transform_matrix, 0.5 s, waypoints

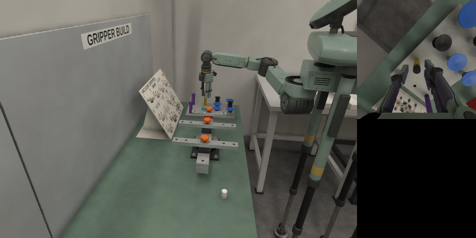R 726 -307 99, 0 0 -100, -82 57 0, 38. Base. Camera 389 1102 644, 31 -84 -45, -94 -35 -1
matrix: -0.571 -0.821 -0.003 0.726 -0.821 0.571 -0.003 -0.307 0.004 0.000 -1.000 0.099; gripper: 0.038
base: 0.000 0.000 0.000

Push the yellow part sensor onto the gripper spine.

matrix: -0.571 -0.821 0.000 0.725 -0.821 0.571 -0.003 -0.307 0.003 -0.002 -1.000 0.077
